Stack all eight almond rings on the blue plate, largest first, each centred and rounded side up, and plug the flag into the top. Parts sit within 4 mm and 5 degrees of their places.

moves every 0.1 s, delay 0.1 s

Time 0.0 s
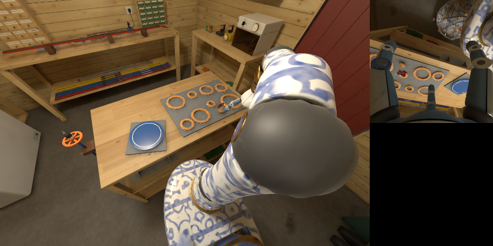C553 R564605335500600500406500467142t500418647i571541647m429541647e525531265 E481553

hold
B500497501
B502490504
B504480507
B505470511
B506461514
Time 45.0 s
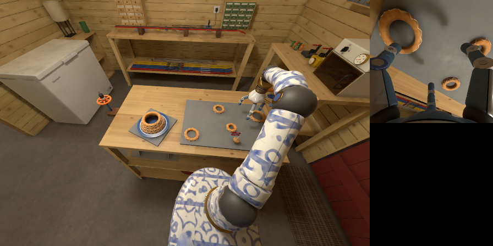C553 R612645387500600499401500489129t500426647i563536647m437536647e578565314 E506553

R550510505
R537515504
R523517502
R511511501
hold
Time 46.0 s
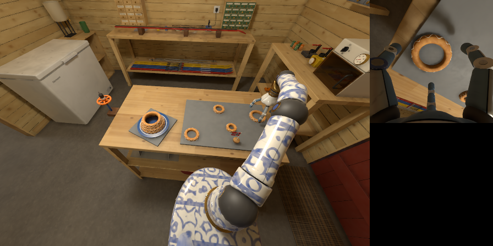C553 R626654388501600499401500489124t500431647i561535647m439535647e586579318 E506553

R499522500i497499499m503498499
R500518500t500499500i499500500m501500500
R500510500501500500500t500503501i494497501m506497501
Rt500499500i501500500m501500500
Rt500502500i495497501m505497501
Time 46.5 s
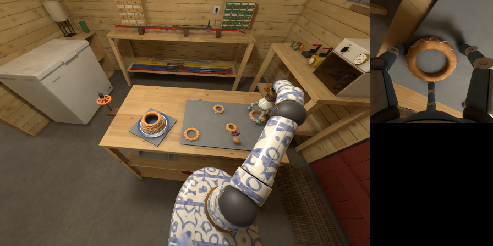C553 R626660388500600500401500489118t500433648i559534647m443533647e587580319 E506553

Rt500505500i490494501m509495501
Rt500504500i492496501m507496501
Rt500505501i490494501m509495501
Rt500504500i491495500m508495500
Rt500504500m508495500
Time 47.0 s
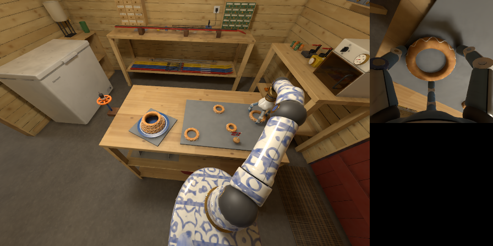C553 R626660388500600500401500489106t500438648i553531647m448530648e587580319 E506553

Rt500505500i492495500m508496500
Rt500506500i491495500m508495500
Rm509495500
Rt500506500i490495500
Rm509494500
R501500500
R500494500
R497486500
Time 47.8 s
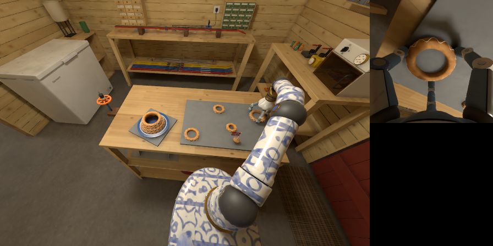C553 R626660388500600500401500489101t500441647i550530647m450528647e587580318 E506553

R483478499
R469476497
R456480495
R448486495
R445491495i493495500m509496500
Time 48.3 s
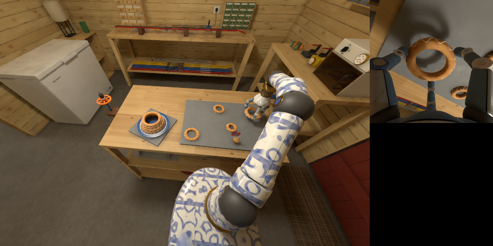C553 R605649386501600500401501489100t500440647i550529647m450528647e578565314 E506553

R444492495
R445493494
R445493494
R445493494e473483494
R445493495
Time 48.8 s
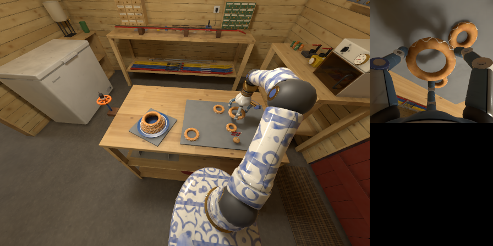C553 R579646383501600500401501490100t500440647i550529647m451529647e564553310 E506553

R445493495
R446493495
R445493494
R445494494
R445494495
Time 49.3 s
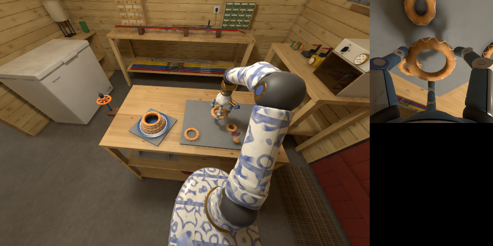C553 R546643380501600500401501490100t500440647i550529647m451529647e552547307 E506553

R445494495
R446493495
R445493494
R445494494
R445494495i492495500m508495500
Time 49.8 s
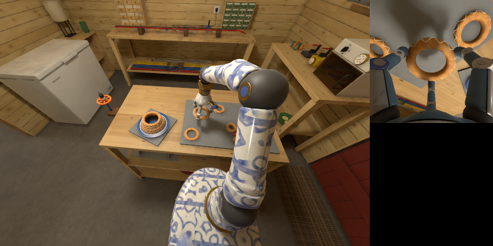C553 R517640377501600500401501490100t500440647i550529647m451529647e541546306 E506553

R445494495
R446494495
R446493494
R446493494
R445494495
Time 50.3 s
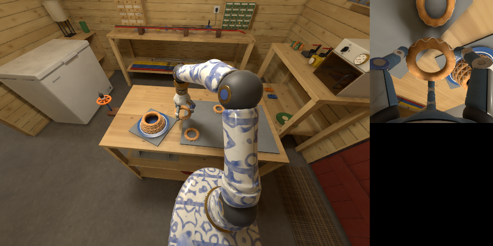C553 R491637375501600500401501490100t500440647i550529647m451528647e529548308 E506553

R446494495
R446494495
R445494495
R446496495
R449499495
